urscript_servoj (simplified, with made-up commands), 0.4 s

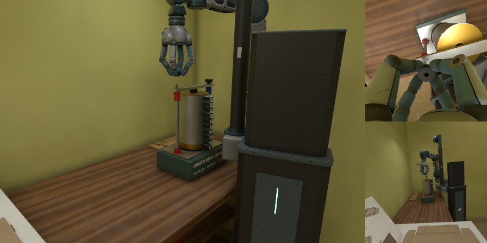R joints -59 -68 2 88 -8 91 -147, -58 399 409, 0 0 -100, 20 -98 0, 24, tips 0 -21 157, 22 0 157, 0 23 157, -21 0 157. Torso joints 577. Base. Camera -922 -41 478, 87 42 -26, 43 -90 0
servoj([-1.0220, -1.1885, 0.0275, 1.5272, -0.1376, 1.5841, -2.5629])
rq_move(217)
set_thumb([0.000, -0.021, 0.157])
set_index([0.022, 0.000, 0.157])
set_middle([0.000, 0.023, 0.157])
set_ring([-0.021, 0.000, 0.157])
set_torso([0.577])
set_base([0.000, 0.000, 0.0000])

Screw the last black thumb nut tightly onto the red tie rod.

servoj([-1.0133, -1.2473, 0.0344, 1.5797, -0.0310, 1.5276, -2.6172])
rq_move(240)
set_thumb([0.000, -0.007, 0.150])
set_index([-0.002, 0.000, 0.144])
set_middle([0.000, 0.000, 0.144])
set_ring([0.003, 0.000, 0.144])
